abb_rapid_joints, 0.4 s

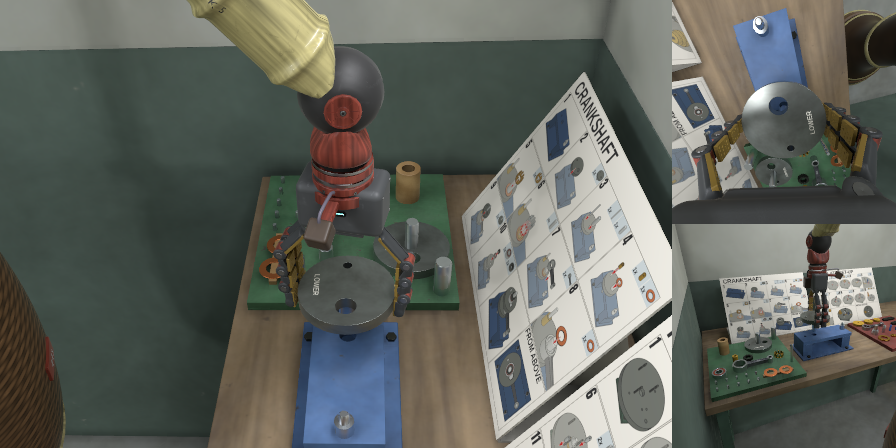R joints 15 20 28 91 -1 40 -72, 585 -154 138, -1 -1 -100, -84 54 1, 115. Torso joints 302. Camera 418 -713 743, 21 74 -64, 95 -31 -4
MoveAbsJ [15.4,20.3,28.3,91.3,-0.8,40.3,-72.1], vmax, fine, tool0;
g_MoveTo 114.5;
Set_torso [302.0];

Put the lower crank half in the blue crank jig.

MoveAbsJ [15.6,20.4,28.6,91.5,-0.8,39.7,-72.4], vmax, fine, tool0;
g_MoveTo 103.9;
